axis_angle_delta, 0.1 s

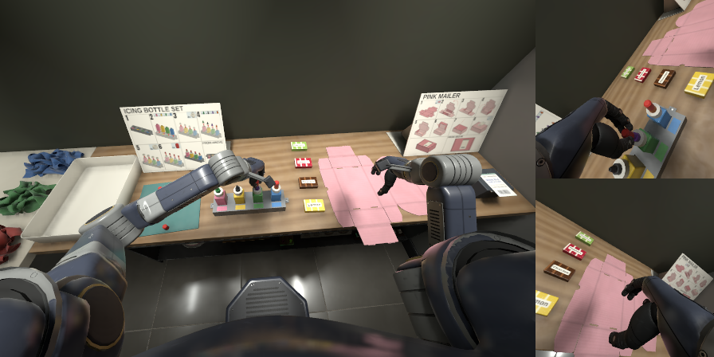R 410 -400 216, 0 0 -100, 97 -25 0, 68, tips 15 5 124, 24 88 125, 7 88 125, -10 41 66, -22 39 59. L 471 7 167, 0 0 -100, -89 46 0, 9, tips 15 -34 125, 24 -56 126, 6 -60 125, -11 -43 56, -22 -41 51. Base. Camera 105 -6 710, 57 -4 -82, -7 -100 0

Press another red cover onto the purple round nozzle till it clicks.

right position: 0.0 0.0 0.0; gripper: 6.8; thumb: 0.1 0.0 -0.1; index: 0.0 0.0 0.0; middle: 0.0 0.0 0.0; ring: 0.0 0.0 0.0; little: 0.0 0.0 0.0
left position: 0.0 0.0 -0.6; rotation: -0.94 0.22 0.25 0.1; gripper: 0.0; thumb: 0.1 -1.2 -0.4; index: -0.1 0.6 -0.2; middle: 0.0 0.7 -0.3; ring: 0.0 0.0 -0.1; little: 0.1 0.1 0.0
base: 0.0 0.0 0.0
